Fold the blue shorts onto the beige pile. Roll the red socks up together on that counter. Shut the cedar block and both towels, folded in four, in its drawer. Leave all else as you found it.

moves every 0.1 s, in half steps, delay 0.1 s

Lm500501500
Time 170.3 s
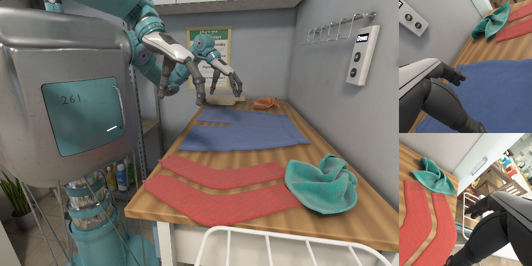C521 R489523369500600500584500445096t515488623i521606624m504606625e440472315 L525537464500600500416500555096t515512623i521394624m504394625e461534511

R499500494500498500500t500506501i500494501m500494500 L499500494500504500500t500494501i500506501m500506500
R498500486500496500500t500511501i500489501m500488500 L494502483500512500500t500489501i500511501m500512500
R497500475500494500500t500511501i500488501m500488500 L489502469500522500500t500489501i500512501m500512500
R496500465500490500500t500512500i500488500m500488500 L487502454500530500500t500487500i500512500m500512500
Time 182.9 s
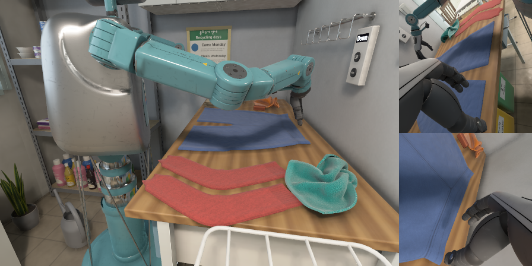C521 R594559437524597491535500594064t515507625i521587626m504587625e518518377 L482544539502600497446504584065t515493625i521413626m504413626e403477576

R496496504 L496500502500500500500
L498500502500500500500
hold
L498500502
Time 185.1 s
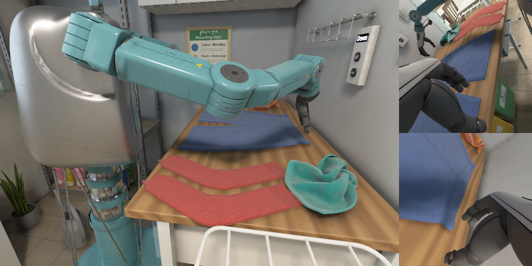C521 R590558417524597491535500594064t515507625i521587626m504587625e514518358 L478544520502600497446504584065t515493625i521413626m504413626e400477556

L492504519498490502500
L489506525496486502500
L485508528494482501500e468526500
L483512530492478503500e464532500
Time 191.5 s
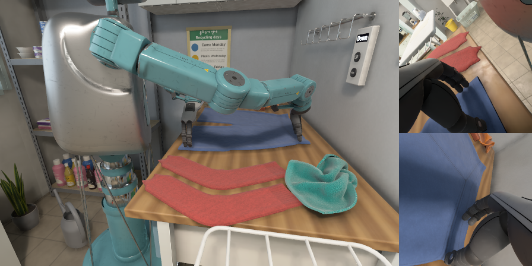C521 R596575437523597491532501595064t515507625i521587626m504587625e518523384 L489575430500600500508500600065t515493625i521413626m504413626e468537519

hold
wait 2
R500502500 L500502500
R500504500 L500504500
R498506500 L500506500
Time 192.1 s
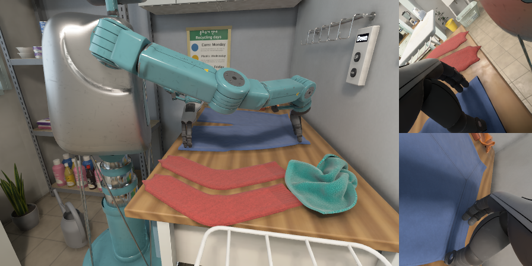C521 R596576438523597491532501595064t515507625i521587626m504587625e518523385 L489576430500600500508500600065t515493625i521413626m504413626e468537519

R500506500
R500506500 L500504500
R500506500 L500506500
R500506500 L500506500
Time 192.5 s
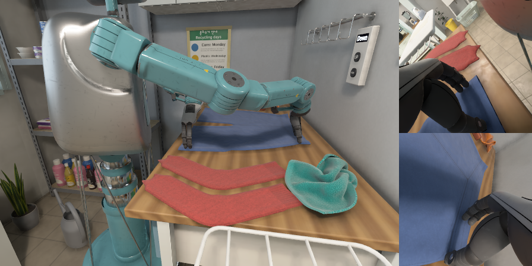C521 R596577438523597491532501595064t515507625i521587626m504587625e518524385 L489577430500600500508500600065t515493625i521413626m504413626e467538519

R500506500 L500504500
R500506500 L500504500
Ri500501499 L500506500
R500506500498500502500
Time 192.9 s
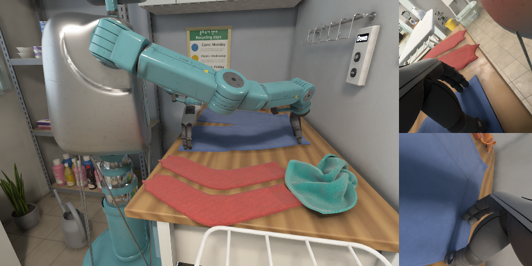C521 R596577438523597492532501595064t515507625i521586626m504587625e518524385 L489578430500600500508500600065t515493625i521413626m504413626e467538519

hold
hold
Lm500500499
R500504498500500500500t500502500i500496501m500497500 Lt500497500i500501500m500503500
R500504500502500500500t500504500i500493501m500495500 L502504504t500495500i500503500m500505500
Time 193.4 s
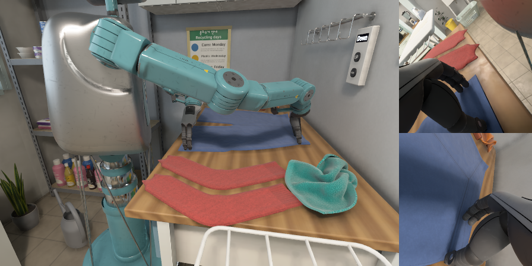C521 R596577438523597491532501595064t515507625i521586625m504587625e518524385 L489578430500600500508500600065t515494625i521413626m504413625e467538519

R502506502504498498500 L501504506
R502508504t500504500m500495500 L501504508i500503500m500505500
R502508504t500504500i501496500m500495500 L501506508t500496500i500504500m500505500
R502508504i501495500m500495500 L501506508t500496500m500505500
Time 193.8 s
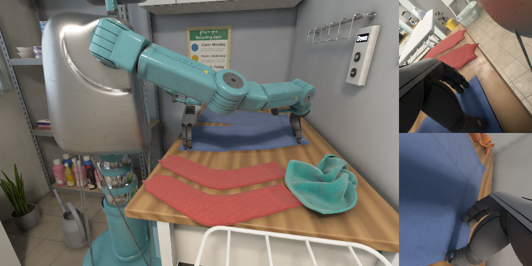C521 R596577439524597494531498595056t515510625i520581626m504581625e517524386 L489578431500600500508500600058t515490625i521416626m504418625e467538520

R502508504t500504500i501495500m500495500 L501506508t500496500i500504500m500505500
R502508504t499504500i500495500m500495500 L501506508t500496500i500505500m500505500
R502508504t499504500i500495500m500495500 L501506508t500496500i500505500m500505500
R502508504t499505500i500495500m500495500 L501506508t500496500i500505500m500505500
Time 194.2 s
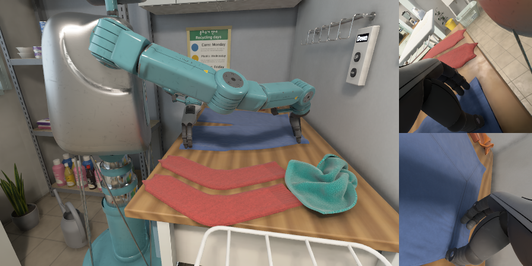C521 R597577440524597494531498595048t516512625i521577626m504575625e518524387 L489578432500600500508500600049t515485624i521421626m504423625e466538521

R504508504i501494500m500495500 L501506508t500496500i500506500m500505500
R504508504t500505500i501494500m500495500 L501506508t500496500i500506500m500505500
R502510504t500505500i501494500m500495500 L503506508t500496500i500507500m500505500
R502510504t500506500i500494500m500495500 L503506508t500496500i500507500m500505500
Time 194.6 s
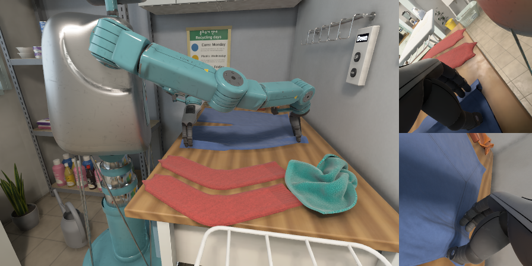C521 R597577441524597494531498595039t515515625i521571626m504569625e518523389 L489578433500600500508500600038t515481624i521427626m504428625e466538522

R502508504t500506500i500494500m500495500 L501506508t500496500i500507500m500505500
R502510504t500507500i500494500m500495500 L501506510t500496500i500507499m500505500
R502510502t499507500i500494500m500495500 L501506510t500496500i500507499m500505500
R502510502t499508500i500494500m500495500 L501506508t500496500i500507500m500505500
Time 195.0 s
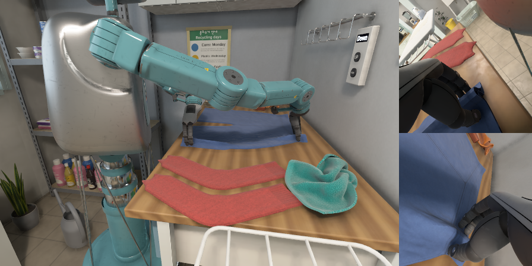C521 R598577443524597494531498595029t516520625i521565626m504563625e518522391 L489578435500600500508500600026t515475624i521435625m504434625e465538524

R502510504t499508500i500493500m500495500 L501506508t501497500m500505500
R502510504t499509499i500493499m500495500 L501506508t501497500i500505500m500505500
R502508502t499509499i500492499m500495500 L501508508t501497501i500506500m500505500
R502508502t499508499i500493499m500494500 L501508508t501497501i500506500m500505500
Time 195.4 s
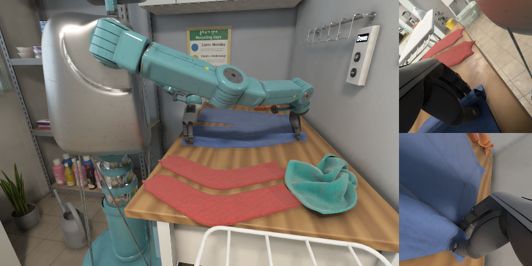C521 R598577444524597494531498595016t516527625i521559626m504557626e518522393 L489578436500600499508501600016t514471624i521441626m504439625e465538525

R502508502t499507500i500494500m500494500 L501506508t501496501i500506500m500505500
R502508500t499506500i500494500m500494500 L501508508t501495500i500507499m500506500
Rt499507499i500494499m500494499 Lt501495500i500507499m500506500
R500510498t499503499i500492498m500494499 L500506502t501494500i500507499m500506500
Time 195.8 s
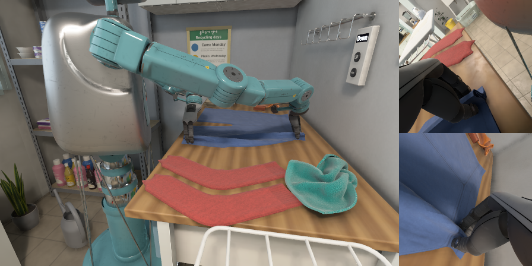C521 R598577445524597494531498595006t516531626i521554626m504552627e519521395 L490578437500600499508500600005t514466625i521447626m504445626e465538525

Rt501518494i499488495m500493496 Lt501496499i500503499m500506499
R500510496t502531488i498481491m501490494 Lt501499499m500507499
Rt504541481i498475487m501487492 Lt502483495i499512496m501506497
Lt504469488i498519491m501509494
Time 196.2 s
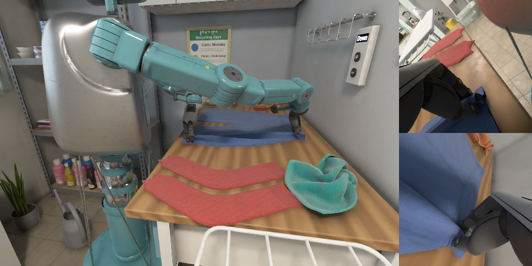C521 R598577445524597494531498595003t516532625i522550625m504550626e519521395 L489577437500600500508500600003t514468625i521450625m504450626e465538525

Rm500486492 Lt506459481i497525487m501511492
hold
Rt504540481i498476487 Lt506462481
hold
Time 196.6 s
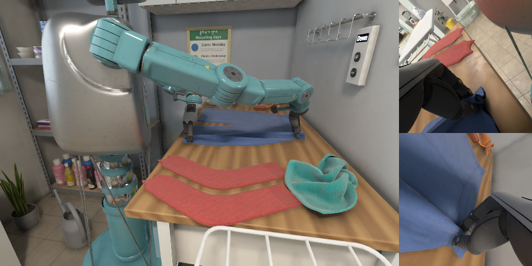C521 R598577445524597494531498595002t516533625i521550626m506551626e519521395 L490578438500600500508500600000t514465625i521451625m508449625e465538525

Lm497512493
Rm500485491 L500506500
R500504498i497475487 L502498504
R500500500 L503488508
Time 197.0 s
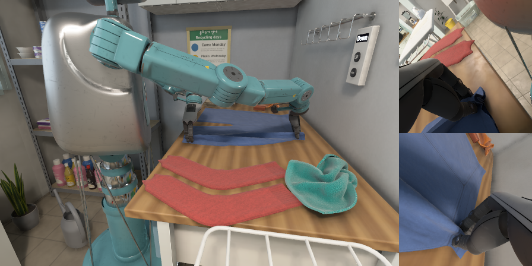C521 R598577445524597494531499595002t516533625i521550626m504551627e519521394 L489577438500600500508500600000t513465625i521451625m503450625e465538526

R500492502 L504476515
R500484502 L504464519
R500482504 L504462521
R500484504 L504462521
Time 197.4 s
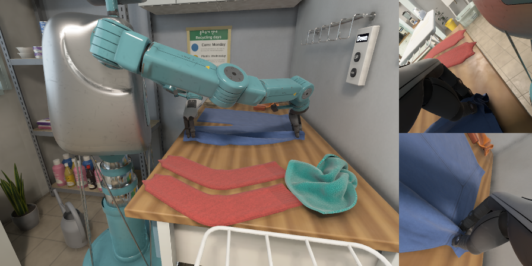C521 R598575445523597493531499595002t516533625i522550626m503550626e519520393 L490571441500600500508500600000t513465625i521451625m502450625e466535529

R502484504 L505464523
R502486504 L507464525
R499486506 L505466527
R500488504 L505466527
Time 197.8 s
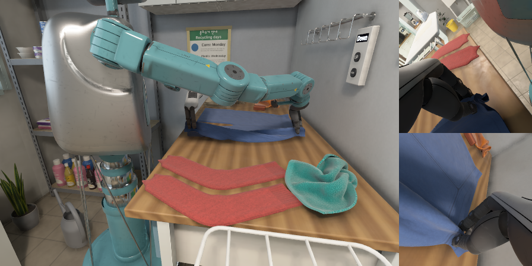C521 R598572446523597493531499595002t516533625i522550626m503550626e519519393 L491564446500600500508500600000t513465625i521451625m502450625e466531533

R500488502 L505466527
R500490504 L507468527
R500490504 L507468529
R501490506 L507468529
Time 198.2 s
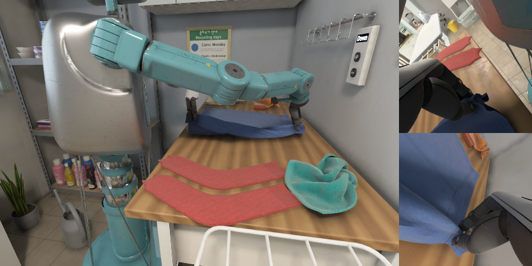C521 R598569447523597493531499595002t516533625i522550626m503550626e520519393 L493557452500600500508500600000t513465625i521451625m502450625e466527537

R502490504 L507468531
R500492504 L507470531
R500494504 L506470533
R502494504 L508472533502500500500
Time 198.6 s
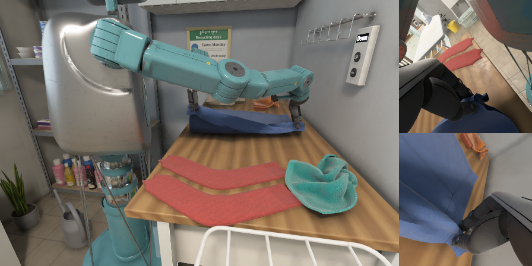C521 R598567448523597493531499595002t516533625i522550626m503550626e520518394 L494550458500600500508500600000t513465625i521451625m502450625e465523541

R502496504 L507478527
R500498502 L506484519
L503492510
hold
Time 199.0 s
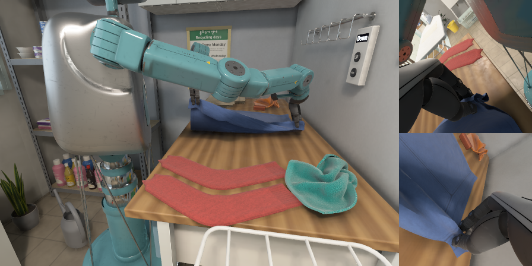C521 R598567449523597493531499595002t516533625i522551626m503550626e520517394 L495546464500600500508500600000t513465625i521451625m502450625e465521544

hold
hold
hold
hold
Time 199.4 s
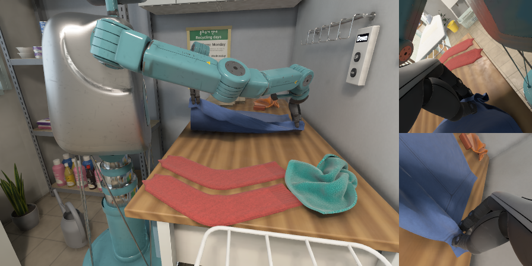C521 R598567449523597493531499595002t516533625i522551626m503550626e520517394 L495546464500600501508499600000t513465625i521451625m502450625e465521544

hold
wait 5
B501502500
B506511500
B514523500
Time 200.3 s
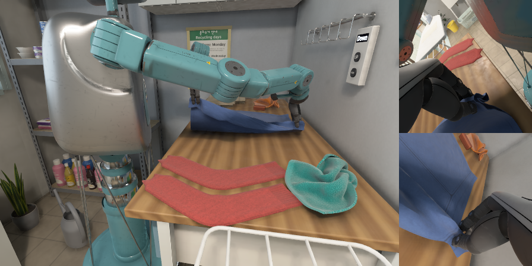C521 R599567451523597494531498595002t516533625i522551626m503550626e520517396 L495545467500600501508499600000t513465625i521451625m502450625e465521546

R501500506 L501500506498500500500 B520533500
B525542500
L500500502 B529548500
B531551500
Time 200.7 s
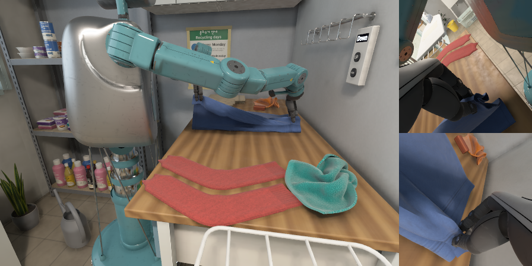C521 R603566474523597494531499595002t516533625i522550626m503550626e524517416 L500546489500600500508500600000t513465625i521451625m502450625e469521566

B531551500
B529548500
B525542500
B520535500
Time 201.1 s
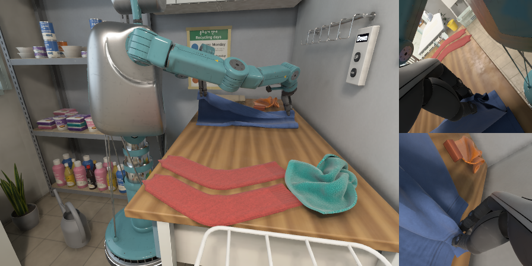C521 R608567496523597493531499595002t516533625i522550626m503550626e529517441 L505546511500600500508500600000t513465625i521451625m502450625e474521591

B515525500
B508513500
hold
R500500496502500500500
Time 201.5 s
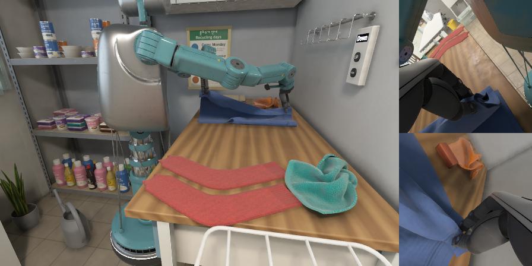C521 R610567505523597493531499595002t516533625i522550626m503550626e531517450 L506546520500600500508500600000t513465625i521451625m502450625e476521600

R500500498
R500500502
hold
hold
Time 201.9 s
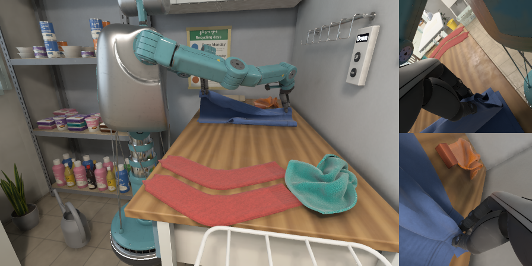C521 R609567504523597494531498595002t516533625i522550626m503550626e531517449 L506546519500600500508500600000t513465625i521451625m502450625e476521599

hold
hold
R500502502 L501506508
R500504502 L502512516
R500506502 L503520525
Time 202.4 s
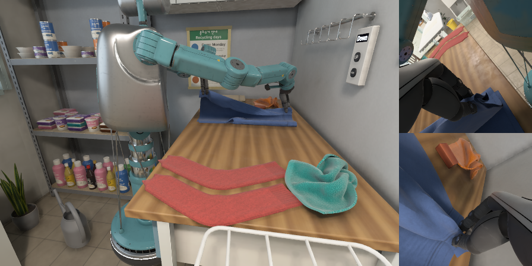C521 R609567504523597494531499595002t516533625i522551626m503550626e531517450 L506547521500600500508500600000t513465625i521451625m502450625e475522600

R500508502 L505524531
R500508502 L506526533
R500508502 L506526533
R500508502 L504528535
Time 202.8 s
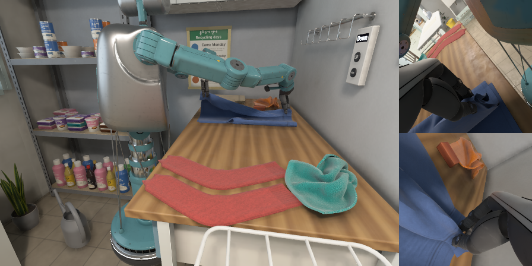C521 R609569504523597494531498595002t516533625i522551626m503550626e531518450 L507552527500600500508500600000t513465625i521451625m502450625e470524604

R498508502 L504528535
R500508502 L506530533
R500508500 L507530531
R500508500 L505528531
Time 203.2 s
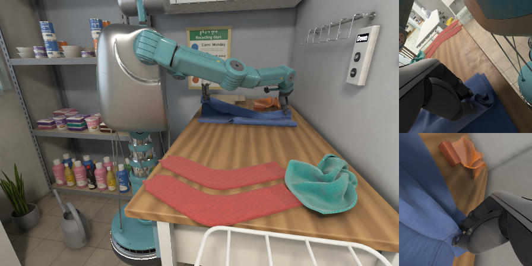C521 R609570505523597494531499595002t516533625i522551626m503550626e530519451 L508558534500600500508500600000t513465625i521451625m502450625e466527607

R500508500 L505528531
R500508500 L506530533
R500508500 L505532531
R500508500 L505532531
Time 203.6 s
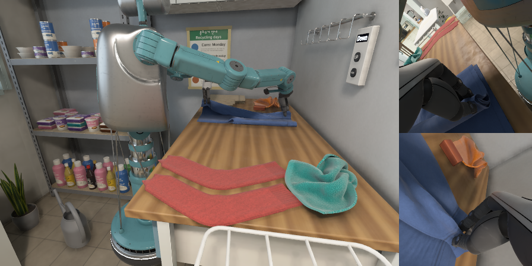C521 R609572505523597494531498595002t516533625i522551626m503550626e530519452 L509564541500600500508500600000t513465625i521451625m502450625e461528610

R498508500 L505530531
R498508500 L505532531
R500508498 L505532529
R500506500 L503526523
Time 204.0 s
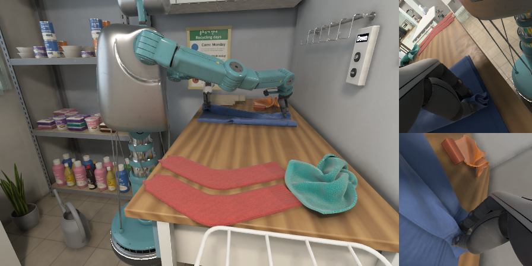C521 R609574505523597494531498595002t516534625i522551626m503550626e530520452 L510571547500600500508500600000t513465625i521451625m502450625e458530611

R500504500 L502518516
L501510510
hold
hold
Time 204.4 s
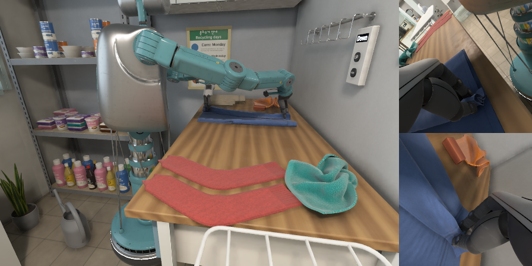C521 R609574505523597494531498595002t517534625i522551626m503550626e530520452 L511574550500600500508500600000t513465625i521451625m502450625e457531611

hold
Rt503536483i497478489m502488493 L500500502t506466484i497521489m502509495
R502502502502500498500t501519492i499494496m501501497 L501500506t504483493i499502498m501498498
R501500506502498496500t499498498i499512500m500516500 L501500508t502504499i500487500m502485500
R501500508503498494500t498490499i500517500m499518499 L503500510t502512500i500481500m502482501
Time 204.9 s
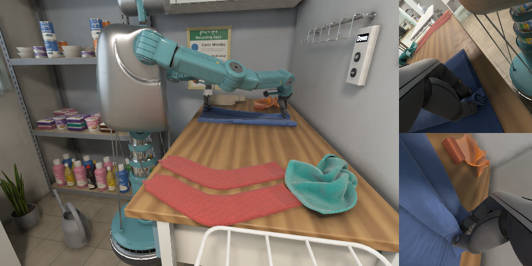C521 R609575505524597495531497595003t517535625i522553626m506553626e530520452 L511574551500600500508500600000t514463624i521449626m502447625e457531612

R501498510503498494500t498487500i499519499m499517499 L503498512t502516500i500481499m502483500
R501498508504500496500t498487501i500513499m500508500 L503498512t500512501m501491501
R501498508504500496500t499495500i500504499 L503498510t500504500i500496500m500497500
R501500508503498494500t500500501i500499500 L503500510
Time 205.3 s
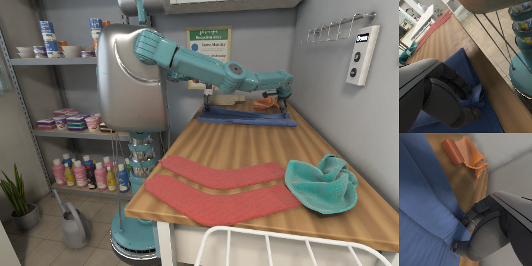C521 R609574507527596497530494595033t515523624i521571625m504571625e529522451 L511574553500600500508500600033t515477624i521429625m505429625e456530612

R501500508503498494500t500502500m500499500 L503500510
R501500508504498496500 L501500510t500499500i500501500m500501500
R501498508504498496500 L501500512
R501498510502500496500 L503500512
